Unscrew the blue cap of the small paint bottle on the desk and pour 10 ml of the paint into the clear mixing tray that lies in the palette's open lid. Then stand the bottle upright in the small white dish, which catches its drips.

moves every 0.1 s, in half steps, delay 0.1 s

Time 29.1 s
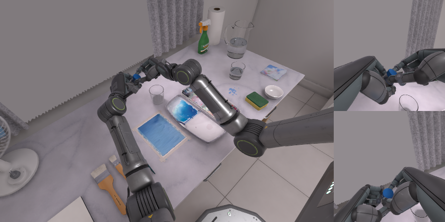C552 R461626395418557490478485597013t522538647i517584649m508553574r488551566l474550560e571642328 L458636398544565561552537423002t522459645i520433646m508445572r488449567l474450560e481629269

hold
Lt498459479i508537478
Rt495544477i510446472
hold
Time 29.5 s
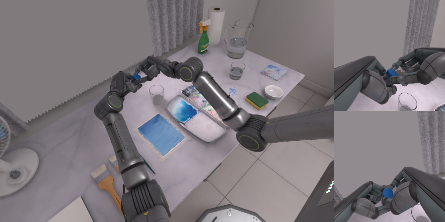C552 R461626395419557486470481594013t523538647i517583648m508553574r488551566l474550560e572642330 L458636398546567559549536421002t523459646i520435645m507445572r488449567l474450560e480628270

hold
R502498500508488499500 L501498496496506501500
R502498498514478498500 L501498496494510499500t496459479i507536479
R502496500520468499500 L501496496492512499500
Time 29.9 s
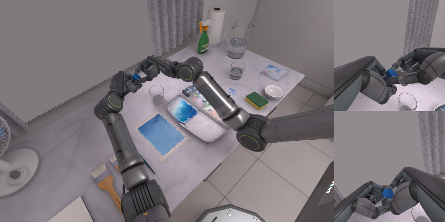C552 R461626395420558485468480593013t523538647i517583648m508553574r488551566l474550560e573641332 L458636398546567558549535420002t523460646i520435645m507445572r488449567l474450560e479627270

R500496500522466499500t494544477 L501496496492514499500
R502496500518474499500
L501496496496508501500
Rt492544477 L501496496
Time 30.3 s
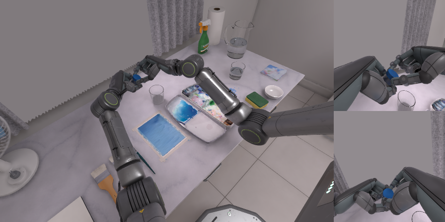C552 R461626395423560479455471585013t523538647i517583648m508553574r488551566l474550560e576640337 L458636398549569553545532417001t523460646i521436645m507446571r488449567l474450560e477625271

hold
R502498498502496500500 L501498496498504500500
hold
hold
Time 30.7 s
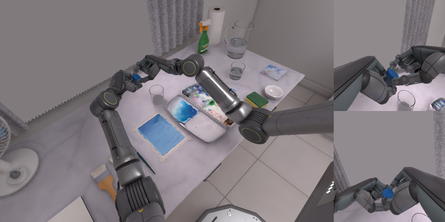C552 R461626395423560479454471584013t523537647i517583648m508553574r488551566l474550560e576640337 L458636398549569553544533417001t523460646i521436645m507446571r488449567l474450560e477625271

R500496498508486501500t490544477i509446472 L502496498496508501500t495458478i506533480
R497496496516474500500 L501496496494512501500
R498494498522466499500 L501496496492516499500
R498496498522464499500 L502498498490516499500
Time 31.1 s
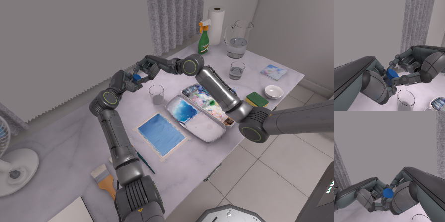C552 R461626395424560477451469581013t523538647i517583648m508553574r488551566l474550560e576639338 L458636398550570552543532416001t523460646i521436645m507446571r488449567l474450560e476624272

R503500504518474497500
Rt510544477i505461479 L495492493496508501500t502458478i507536478
R503500510506494499500t512538480i502489495
Ri501494499
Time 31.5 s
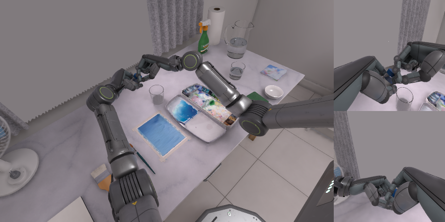C552 R461626393428563471438462569000t512551642i524542633m508553574r488551566l474550560e577637344 L459637399553572544537526411001t527458645i520434646m508445572r488449567l474450560e472620275

Rt512535481i502492497
Rt512536480i502490495 L500492488
hold
R501502508
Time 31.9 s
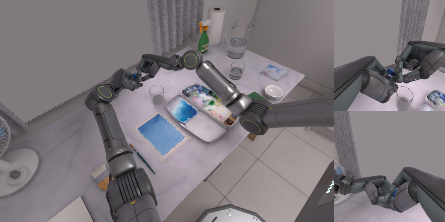C552 R461625393429563470438462568000t512552643i524541635m508553574r488551566l474550560e577637344 L458637398553573543537526411000t529457645i519433646m508445572r488449567l474450560e472619275

R502498498500500500500i502492494 L501496496500500500500
Rt511536479i503492493
Rt511535480
Rt509532481i504491493
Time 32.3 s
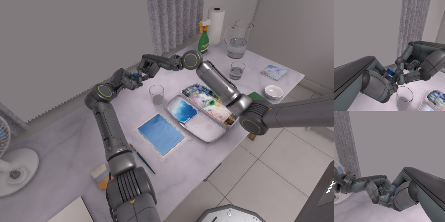C552 R461625393429563470437463568000t512556642i524540635m508553574r488551566l474550560e577637344 L458637399554573542537524410000t530457645i520434646m507445572r488449567l474450560e472618276

Rt509532481i505491493 L501498494
Rt508528485i505494496m500501498r499501498l500501498
Rt502481507i498531514m500500499r499500500l501500500
Rt502479507i499527514m500498515r500496513l501496511
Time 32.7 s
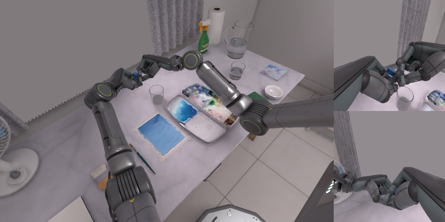C552 R461625392429563469437463568000t512558642i525540635m508554573r488552565l474550559e577637344 L458637399554573542537524410000t530457645i520434646m507445572r488449567l474450560e471618276

R498496502t502480506i500524513 L503498492
Rt503485504i501519509l501498509
Rt502494501i500508504 Lt496461479
Ri499506503
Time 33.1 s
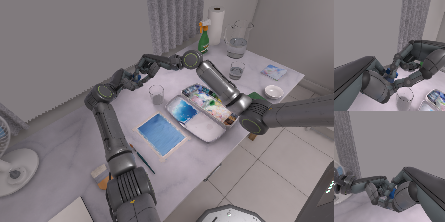C552 R461625393429563470437462568000t513538649i524560646m508552588r488548578l475546571e577637344 L458637399554573542537525410000t529458645i520435646m507445572r488449567l474450560e472619275

Rt502499500i498506503
Ri498504502
Rt502500500i498503502
Ri498502502
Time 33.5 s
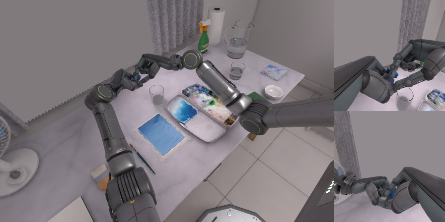C552 R461625393429563470437462568002t515536649i522560647m508552589r488548579l475546571e577637344 L458638399554573542537525410000t530458645i520435646m507445572r488449567l474450560e472619275

Ri499502502
Rt501509498i499502500
R502502500t502517496i501495497m500500499r500500499l500500499
R502496498t501507498i499505500
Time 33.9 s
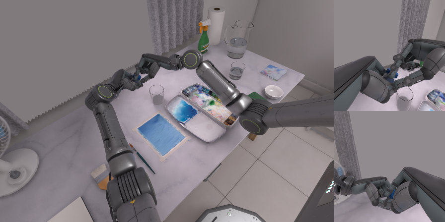C552 R461625393429563470437462568000t517540648i522558648m508552589r488548579l475546571e577636344 L458638399554573542537525410000t529458645i520435646m507445572r488449567l474450560e472619275

R503490495t501488501i498521503l501500500
R508480497t500478501i497531502r500500501l500500501
R510474501t501479501i496532502m500500501r500500501
R515470506i496526500
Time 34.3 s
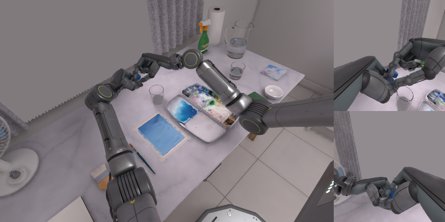C552 R461623393429563470437462568017t517530648i520578649m508552588r488548578l475546571e577636345 L458637399554573542537525410000t529458645i520435646m507445572r488449567l474450560e472619275

R515470506498502500500i498512500 Lt496463482i507532482m500501502r500499499
R513478504494510501500i499500500 L501496496507498503500t495466484i505529485
R510490501486522502500i501495500 L501496494513494504500
R506498497476540501500i501494500 L501496492521490507500
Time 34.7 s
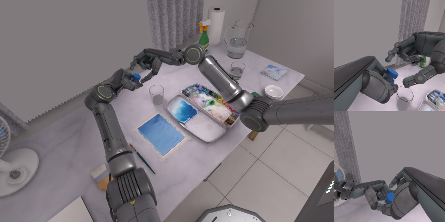C552 R464619394428563471439463570034t518521648i517594649m508552589r488548579l474546571e578636346 L458637398553573544537527411000t529458645i520435646m507445572r488448566l474450560e473621274

R505500495468556503500 L499498490528486510500
R503500493462566503500 L499496490534482511500
R503500495458572504500 L496498488536482513500t497463482i506531483
R503500495456574504500 L498498488536482513500t498459478i507535479
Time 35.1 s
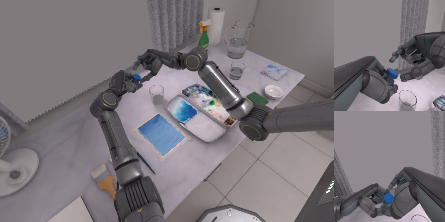C552 R464619395420558482463477590032t518521648i518590649m508552589r488548579l474546571e574641334 L457637398545568558542542419000t529458645i521436646m507445572r488448566l474450560e479628269

R503500495458570504500 L499498490534482513500
R503500495466560503500 L499500492530484510500t497460479i507534480
R501500496476546501500 L501500494521488507500
R501498496486528500500 L501498496513494504500
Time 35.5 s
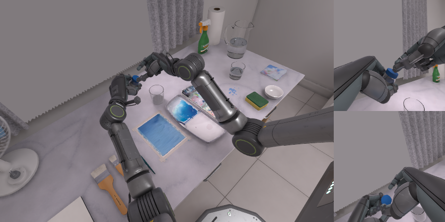C552 R464620395416554500499498600031t518521648i518590649m508552589r488548579l474546571e564641323 L457636398534559574545559432000t530458645i520436645m507445571r488448566l474450560e485634265

hold
hold
hold
hold
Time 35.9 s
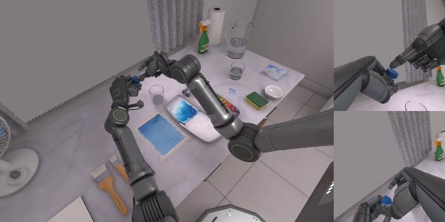C552 R464620395416554505508503600031t518521648i518590649m508552589r488548579l474546571e562640321 L456637398532556576545562436000t530458645i520436645m507445571r488448566l474450560e486634264

hold
hold
hold
L502496498
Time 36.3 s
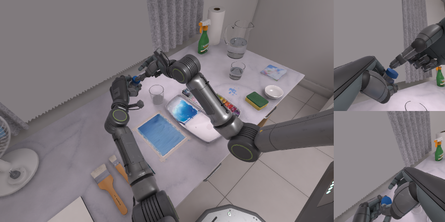C552 R464620395416554505508503600031t518521648i518590649m508552589r488548579l474546571e562640321 L456636398532556576545562436000t530458645i520436645m507445571r488448566l474450560e486634264

hold
hold
R497506490502502500500
R493514481506504499500
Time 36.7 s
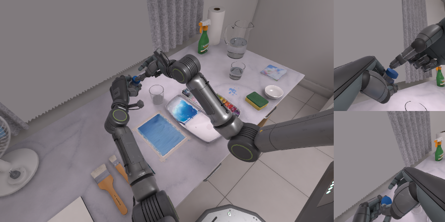C552 R464620395416554505508503600031t518521648i518590649m508552589r488548579l474546571e562640320 L457636398532556576545562436000t530458645i520436645m507445571r488448566l474450560e486634264

R489522477506504499500
R489520479
hold
hold
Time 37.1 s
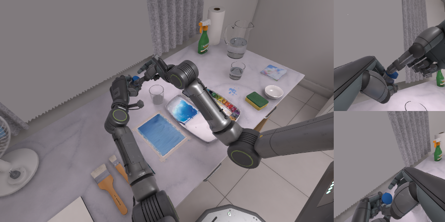C552 R463623392417555508509500600031t518521648i518590649m508552589r488548579l474546571e560642314 L456636397532556576545562436000t530458645i520436645m507445571r488448566l474450560e486634264

hold
hold
hold
R500502498504498501500 Lt498460479i507533481
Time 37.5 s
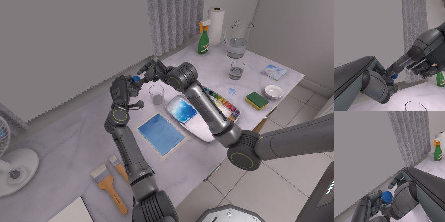C552 R463623392417555508510500600031t518521648i518590649m508552589r488548579l474546571e560642314 L457636398532556576545562436000t530458645i520436645m507445571r488448566l474450560e486634264

R498504498508494501500
R497510496510490501500
R495510497510486499500
R497512496508488499500
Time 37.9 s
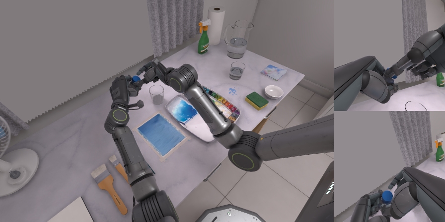C552 R462624392416554507506496600031t518521648i518590649m508552589r488548579l474546571e562643313 L457636398532556576545562436000t530458645i520436645m507445571r488448566l474450560e486634264

R498508498508490499500t500501500i500499500
Rt500504500i500496500
hold
Rt500505500i500496500
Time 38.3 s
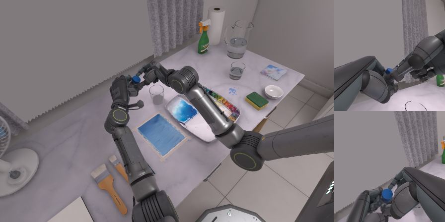C552 R461626392416554505501492600028t518523648i518587649m508552589r488548579l474546571e563643314 L457636398532556576545562436000t530458645i520436645m507445571r488448566l474450560e486634264

Rt500504500i500496500
Rt500504500i500496500
Rt500504500i500501500
Rt500504500
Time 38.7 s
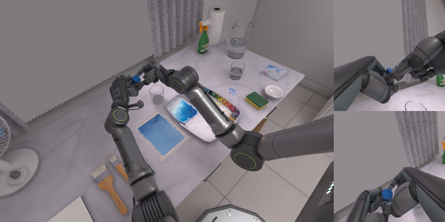C552 R461626392416554505501492600022t518528648i518585649m508552589r488548579l474546571e563643314 L457636398532556576545562436000t530458645i520437645m507445571r488448566l474450560e486634264

Rt500504500
Rt500505500
hold
Rt499504500
